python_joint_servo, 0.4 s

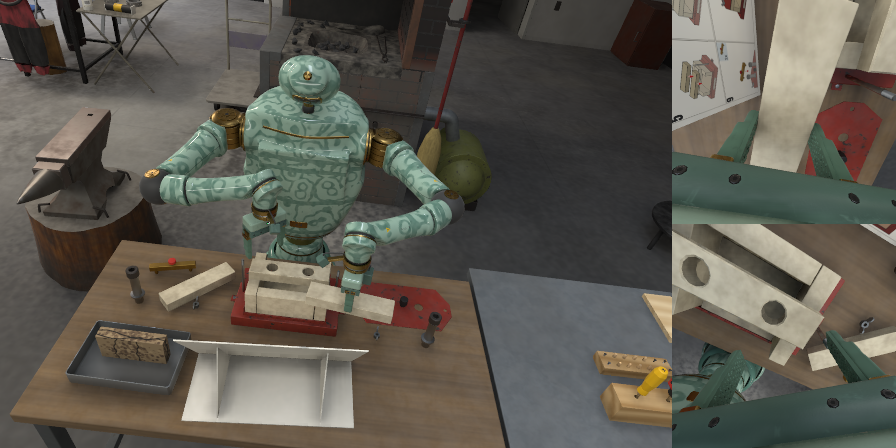R joints 91 27 -78 121 131 -125 95, 386 -73 215, 1 1 -100, 66 -75 0, 92. L joints 98 37 -88 95 125 -112 -4, 524 178 198, 1 2 -100, -99 16 -1, 56. Torso joints 287. Base. Camera 1342 89 1108, -78 2 -63, -6 99 10
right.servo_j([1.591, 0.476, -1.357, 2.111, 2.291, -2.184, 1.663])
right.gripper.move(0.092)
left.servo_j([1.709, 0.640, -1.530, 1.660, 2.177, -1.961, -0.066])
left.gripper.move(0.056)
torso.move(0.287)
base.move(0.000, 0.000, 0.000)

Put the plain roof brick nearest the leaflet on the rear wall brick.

right.servo_j([1.518, 0.580, -1.286, 2.192, 2.332, -2.264, 1.355])
left.servo_j([1.768, 0.404, -1.592, 1.672, 2.197, -1.906, 0.245])
left.gripper.move(0.045)
